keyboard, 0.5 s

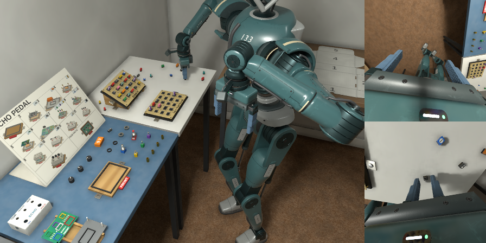R -28 937 1498, 0 100 0, -10 0 100, 27. L 124 608 719, 0 100 -1, -68 0 73, 110. Base. Camera 1817, -3 65 76, 100 4 0

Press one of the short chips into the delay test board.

R> d1 f10 w1
